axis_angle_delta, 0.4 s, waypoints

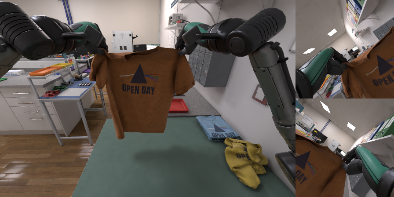R 542 -111 1399, 71 20 -67, 65 18 74, 0, tips 15 47 121, 21 58 126, 4 55 124, -12 51 122, -28 53 109. L 531 151 1399, 73 -11 -67, -66 10 -74, 0, tips 15 -49 121, 21 -59 127, 4 -54 125, -13 -48 122, -27 -50 109. Base. Head 0 26. Camera 105 0 1449, 89 0 -46, 0 -100 0

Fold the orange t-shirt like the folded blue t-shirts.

right position: 0.0 0.0 0.1; thumb: 0.4 1.8 -0.9; index: -0.1 -1.9 -0.8; middle: 0.0 -0.6 -0.3; ring: 0.0 0.0 0.0; little: 0.0 0.0 0.0
left position: 0.0 0.2 -0.1; rotation: 0.17 0.23 -0.96 4.4; thumb: 0.4 -1.9 -1.1; index: -0.1 2.3 -0.9; middle: 0.1 0.7 -0.4; ring: 0.0 0.0 0.0; little: 0.0 -0.2 0.0
base: 0.0 0.0 0.0
head: 0.0 0.1
